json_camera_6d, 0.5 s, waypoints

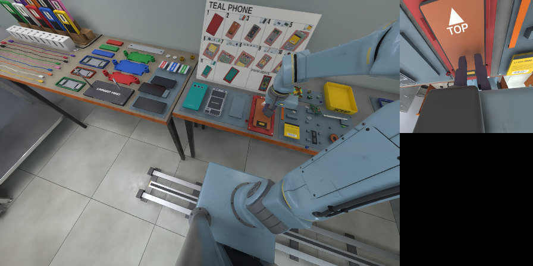R 279 -99 561, 0 46 89, 95 27 -14, 14. Base. Camera 1310, 0 -46 -89
{"arm": {"position": [0.279, -0.099, 0.561], "rotation": [0.305, -0.844, 0.440, 0.952, 0.271, -0.141], "gripper": 0.014}, "base": [0.000, 0.000, 0.000]}

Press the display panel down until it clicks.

{"arm": {"position": [0.278, -0.094, 0.569], "rotation": [0.306, -0.844, 0.440, 0.952, 0.270, -0.143], "gripper": 0.014}, "base": [0.000, 0.000, 0.000]}
